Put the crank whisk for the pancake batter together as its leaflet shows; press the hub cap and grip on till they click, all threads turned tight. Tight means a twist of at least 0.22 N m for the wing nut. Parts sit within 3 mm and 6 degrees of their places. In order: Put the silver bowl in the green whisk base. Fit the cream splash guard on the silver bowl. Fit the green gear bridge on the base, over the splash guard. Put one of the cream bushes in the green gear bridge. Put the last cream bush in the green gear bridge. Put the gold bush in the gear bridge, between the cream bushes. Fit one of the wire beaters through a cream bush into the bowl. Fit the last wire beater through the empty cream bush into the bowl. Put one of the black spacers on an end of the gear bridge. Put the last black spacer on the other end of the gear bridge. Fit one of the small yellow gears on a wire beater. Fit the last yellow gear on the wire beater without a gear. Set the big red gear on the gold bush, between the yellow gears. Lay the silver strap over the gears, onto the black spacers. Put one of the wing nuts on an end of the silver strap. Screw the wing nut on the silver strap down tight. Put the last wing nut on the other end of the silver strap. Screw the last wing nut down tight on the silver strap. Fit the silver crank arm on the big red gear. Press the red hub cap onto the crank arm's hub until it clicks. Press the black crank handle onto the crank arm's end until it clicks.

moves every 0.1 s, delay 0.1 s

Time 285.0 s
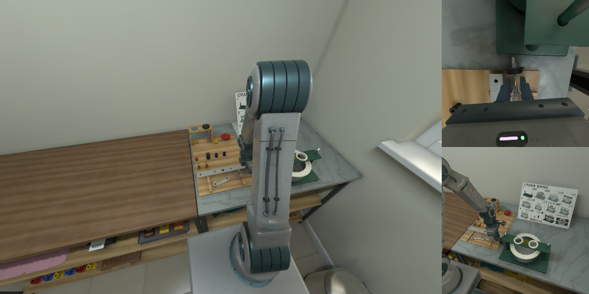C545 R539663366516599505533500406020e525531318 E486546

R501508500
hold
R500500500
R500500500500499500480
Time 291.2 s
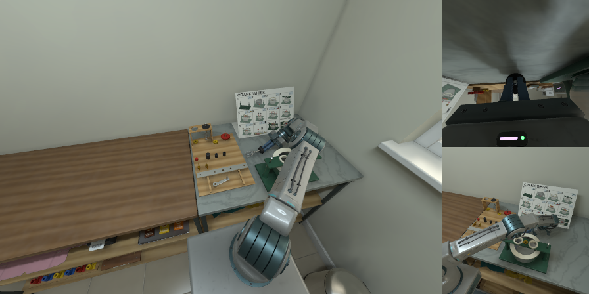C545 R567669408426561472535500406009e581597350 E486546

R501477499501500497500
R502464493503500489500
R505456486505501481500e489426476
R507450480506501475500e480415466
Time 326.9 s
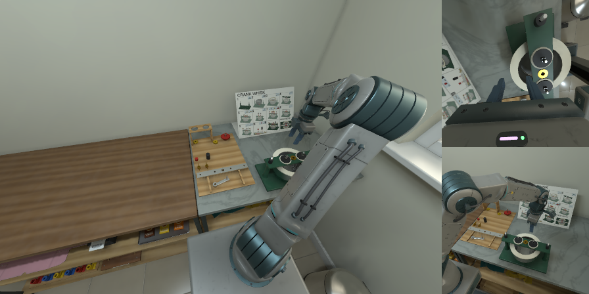C545 R593628386494600502507502400046e567536309 E486546

R443514523501507504500
R444515523501508504500
R444516523501508504500e491507519
R443517523501507504500
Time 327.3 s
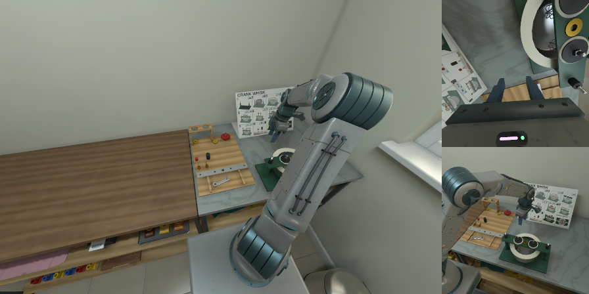C545 R566634398488599504495504400046e561537316 E486546

R444517523501507504500
R444518523501507504500
R444518523500507505500
R445519522500507505500
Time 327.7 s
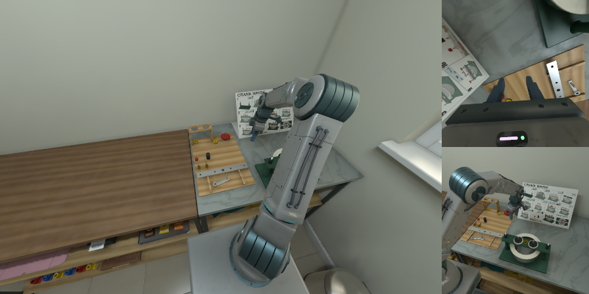C545 R543642408484598507485504401046e556541325 E486546

R445519523501507504500
R445520522501507504500e482517526
R445521522500508504500e482520526
R446522522500508505500
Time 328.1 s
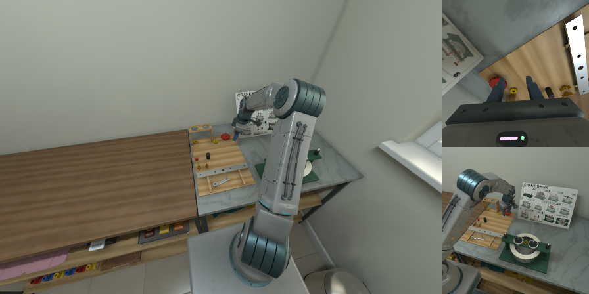C545 R523649416479597508476503403046e549547337 E486546

R447523522500507504500
R451524520500506504500
R460523516500505504500
R475521510501504502500
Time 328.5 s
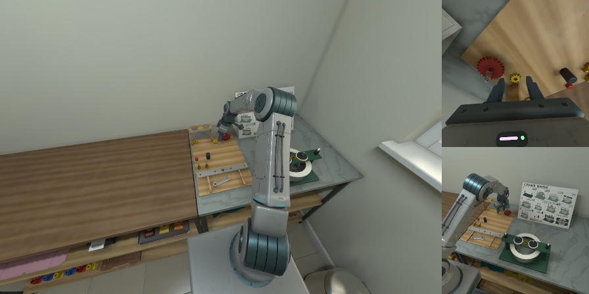C545 R501658426475596510466501406046e539557348 E486546

R488514505501502501500
hold
R500501501
hold
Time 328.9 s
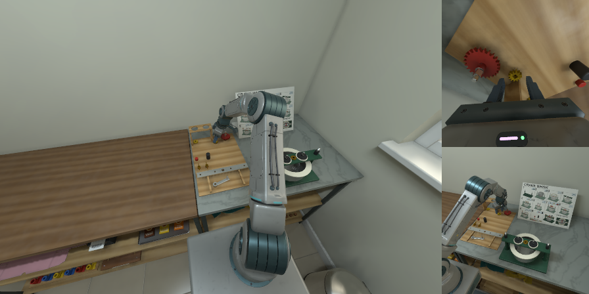C545 R494665428473596511462500407046e535561352 E486546

hold
R499507501
R497514501499501499500
R496517502
R496513502
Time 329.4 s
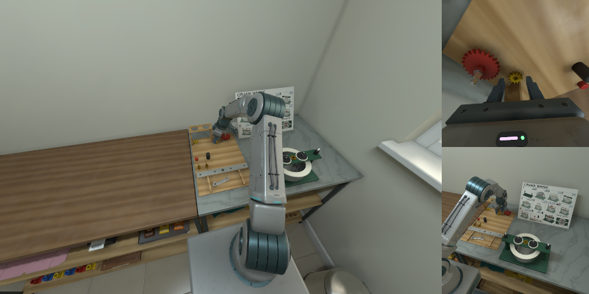C545 R494667429473596511462500407046e534563353 E486546

R498507500
R499502500500500500478
hold
hold
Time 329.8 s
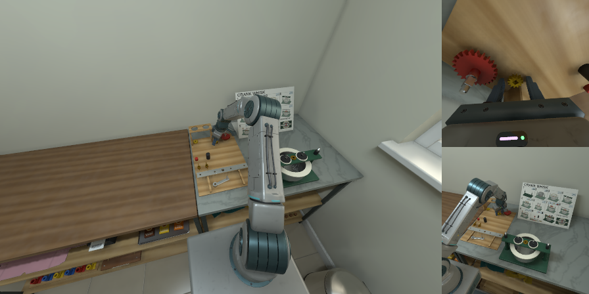C545 R493671429474596511462500408042e533565354 E486546

hold
R501498499
R503490498
R506480498
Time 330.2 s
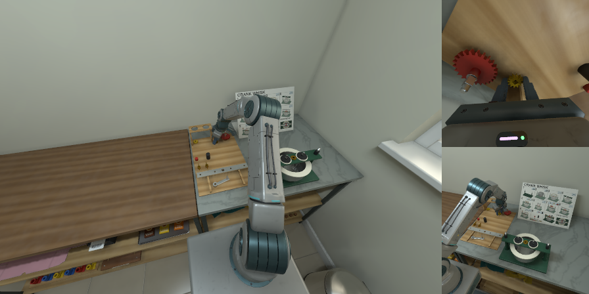C545 R493670429474596511462500408032e533565354 E486546

R508474497e509485490
R510472495
R519472488
R528472481500499501500
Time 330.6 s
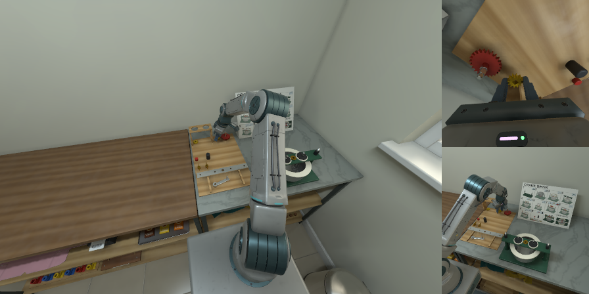C545 R496662428474596511462500408032e536560350 E486546

R538473473
R543476469499499500500
R545477467499498500500
R545478467e524477465
